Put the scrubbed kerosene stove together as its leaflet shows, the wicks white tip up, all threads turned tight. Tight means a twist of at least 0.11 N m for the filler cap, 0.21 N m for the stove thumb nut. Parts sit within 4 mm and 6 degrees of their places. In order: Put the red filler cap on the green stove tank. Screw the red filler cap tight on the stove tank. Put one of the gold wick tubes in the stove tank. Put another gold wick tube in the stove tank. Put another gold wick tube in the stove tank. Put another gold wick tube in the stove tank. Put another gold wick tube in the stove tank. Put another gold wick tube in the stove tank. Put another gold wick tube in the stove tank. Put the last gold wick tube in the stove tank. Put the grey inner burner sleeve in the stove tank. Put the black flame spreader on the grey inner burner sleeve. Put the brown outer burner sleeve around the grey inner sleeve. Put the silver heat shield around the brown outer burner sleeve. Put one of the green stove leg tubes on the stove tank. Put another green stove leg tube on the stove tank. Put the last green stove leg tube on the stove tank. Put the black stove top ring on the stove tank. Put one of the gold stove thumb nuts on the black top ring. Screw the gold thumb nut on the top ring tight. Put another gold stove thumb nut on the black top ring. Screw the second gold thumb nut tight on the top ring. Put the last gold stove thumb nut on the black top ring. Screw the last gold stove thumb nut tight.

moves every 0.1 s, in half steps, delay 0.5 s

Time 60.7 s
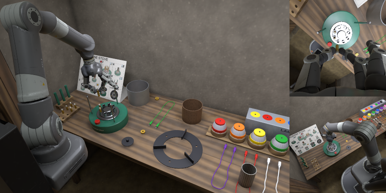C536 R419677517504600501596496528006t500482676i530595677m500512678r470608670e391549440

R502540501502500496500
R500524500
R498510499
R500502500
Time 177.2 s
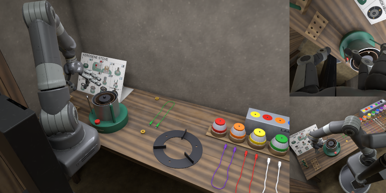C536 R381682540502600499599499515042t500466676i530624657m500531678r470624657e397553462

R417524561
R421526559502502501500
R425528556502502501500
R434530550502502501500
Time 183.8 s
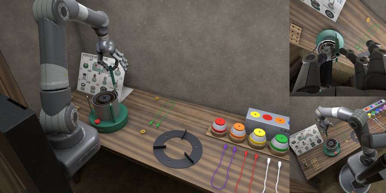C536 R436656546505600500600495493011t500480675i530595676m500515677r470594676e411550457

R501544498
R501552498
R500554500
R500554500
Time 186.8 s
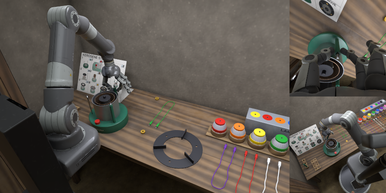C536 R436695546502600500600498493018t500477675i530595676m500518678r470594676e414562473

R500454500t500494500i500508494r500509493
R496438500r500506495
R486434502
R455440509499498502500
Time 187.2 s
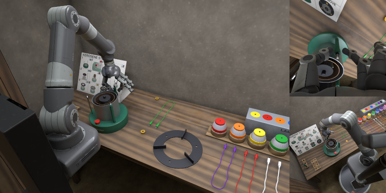C536 R436695546502600500600498493028t500473676i530613667m500524678r470611667e414562473

R423452515499494502500
R403472518498494499500
R396488519498494499500i500500499
R397500517499494502500
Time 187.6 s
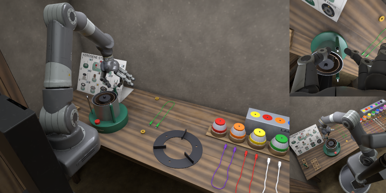C536 R436684546502600501600498493041t500467676i530624657m500531678r470623658e413558469

R399504518i500501499
R397508517500496500500
R396514519500494500500
R396518519
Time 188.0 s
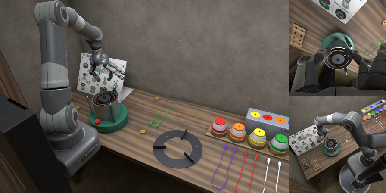C536 R418675549502600500600498497041t500467676i530624658m500531678r470624657e407555465

R399518518501496503500
R399520518501496503500
R399524518502496501500
R399526518502496501500
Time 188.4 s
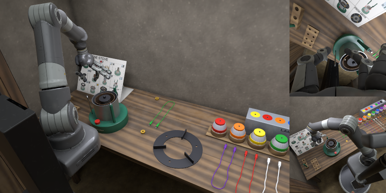C536 R396676553502600500600498500041t500467676i530625656m500531678r470624657e399557467

R402526517500494500500
R403528518
R402532517501496503500
R404534517501494503500
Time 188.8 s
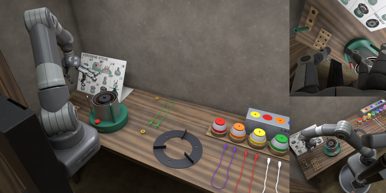C536 R373680557501600500600499503041t500466676i530625657m500531678r470624657e390562472

R410536515502494501500
R421536514502496501500
R438536511
R462534508501498503500
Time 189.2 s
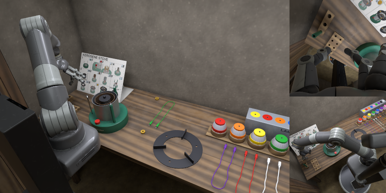C536 R351687561502600499600498506041t500466676i530625657m500531678r470624657e380570478

R479532503
R492520503
R497510501
hold
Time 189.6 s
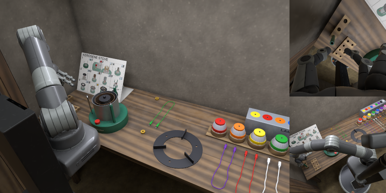C536 R332694564501600500599499510041t500466676i530625657m500531678r470624657e370581483

hold
hold
R503522499t500504500m500496500
R504542500t500511500m500488500
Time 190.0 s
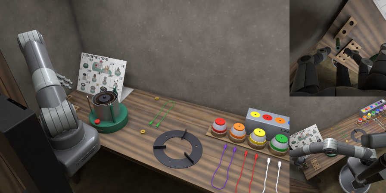C536 R328700565500600499599500511041t500466676i530625657m500531678r470624657e366587485

R502544501t500511500m500488500
R500530500t500511500m500488500
R501516498t500501500m500498499
Rt500505498i500496503m500491497r500497503
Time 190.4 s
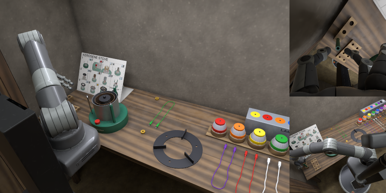C536 R328700565500600500599500511041t500466676i530625657m500531678r470624657e367587485

Rt500504500i500499500m500497500r500501500
Ri500501499m500501501
R500498500t500503499i500501500m500496498r500499501
Rt500506497i500497503m500487494r500495504
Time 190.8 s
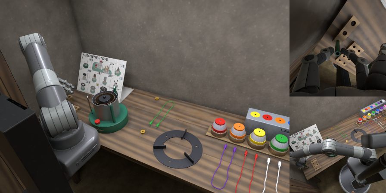C536 R328708565500600500599500511019t500477676i530625657m500519678r470624657e366591487

Rt500510495i500493506m500480491r500492506
Ri500493506r500491507
Rt500511496i500492506m500482493r500494504
Ri500492506r500497502
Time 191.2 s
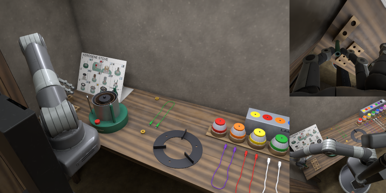C536 R328709565500600500599500511014t500479676i530623658m500517678r470625657e366591487

R500498500i500492506
R500482500i500492505r500502499
R500464500i500492505
R503454499501500498500
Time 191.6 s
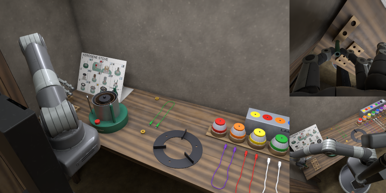C536 R328709565500600500599500511011t500480675i530618663m500515677r470611668e366591487

R507450495501496498500i500494503e513470488
R526442484500484500500
R550436472500472500500i500495502
R565432459499462497500i500495502
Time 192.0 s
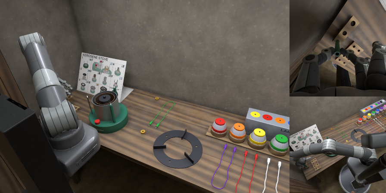C536 R328706565500600500599500511011t500480675i530607670m500515677r470606671e366591487

R573432454499456497500i500495502
R575436453498456499500
R578438452499460497500
R579442450499462497500
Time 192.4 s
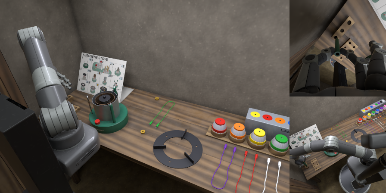C536 R332695562501600501598499519011t500480675i530600674m500515677r470608670e369583483

R579444450498462499500
R582444449498462499500
R583444450499462497500
R583448450499462497500
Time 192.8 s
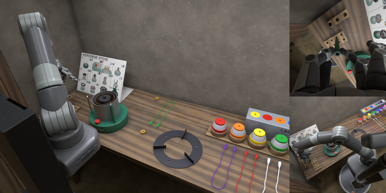C536 R348680553501600502587498549011t500480675i530595676m500515677r470608670e381566474

R583450450499460497500
R586454449498458499500
R583458450498456499500
R574468455498460499500
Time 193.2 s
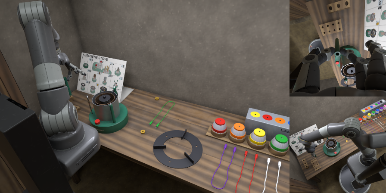C536 R366667542501600503570497572011t500480675i530595676m500515677r470608670e393553460

R562480462499468497500
R542500474499480497500
R523516485
R510518494500498500500
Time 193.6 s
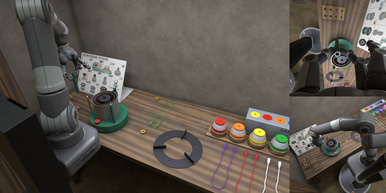C536 R384657531501600505544495590011t500480675i530595676m500515677r470608670e402544444

R503510499
R500502500498500499500
hold
hold
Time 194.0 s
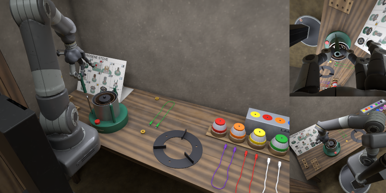C536 R396654524501600505524495597011t500480675i530595676m500515677r470608670e405541433

hold
R503504499499500502500
R504508502496500503500
R503514504
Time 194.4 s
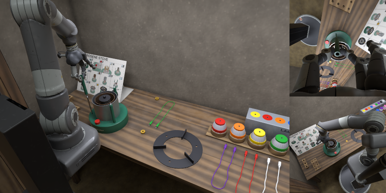C536 R397656524501600505524495597011t500480675i530595676m500515677r470608670e406541433

R502520501
R501532498
R501544498
R500552500
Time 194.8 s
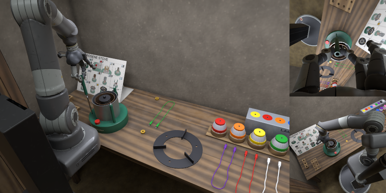C536 R397656523501600504524496597011t500480675i530595676m500515677r470608670e406541434

R499554502
R500554500
R500552500
R501552498
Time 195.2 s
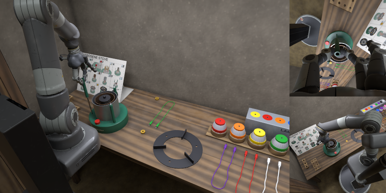C536 R397662524500600503524497597011t500480675i530595676m500515677r470608670e406542437

R501554498
R500552500
R500548500
R500540500
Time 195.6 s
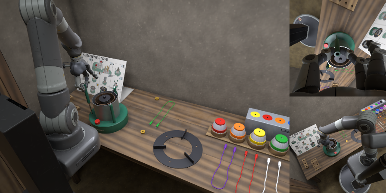C536 R397674524500600502524498597011t500480675i530595676m500515677r470608670e406544444

R501530498
R501524498
R500520500
R500518500
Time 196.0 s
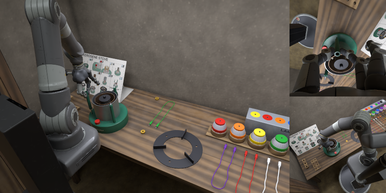C536 R397684524500600503524498597011t500480675i530595676m500515677r470608670e406547451

R500516500
hold
R500502500
hold
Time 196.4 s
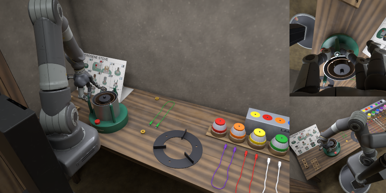C536 R397692524500600503524497597011t500480675i530595676m500515677r470608670e406549456

hold
R500502500t500506498m500491496
Rt500501500m500499500
Rt500498500m500501500
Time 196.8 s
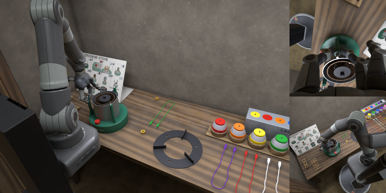C536 R397695524500600503524497597011t500480675i530595676m500515677r470608670e406551458

Rt500497500m500502500
Rt500496500m500503500
Rt500494500i500508496m500507500r500505497
Rt500496500i500516491m500507500r500508494
Ri500517490
R502498501i500516490
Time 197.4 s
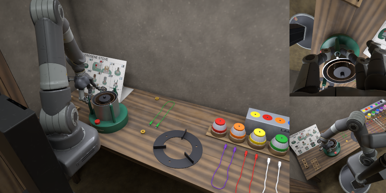C536 R397695524500600503524497597014t500479675i530595676m500517677r470608670e406551458

R500482500i500512491m500502501r500505496
R500466500i500510492r500512490
R501460498t500499500i500507494
R501466498
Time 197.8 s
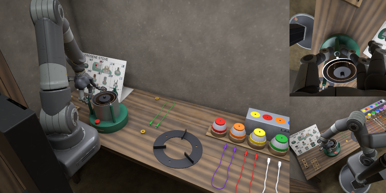C536 R397695524500600503524497597025t500474675i530602672m500522677r470611668e406551458

R500476500i500503498
R500486500
hold
hold
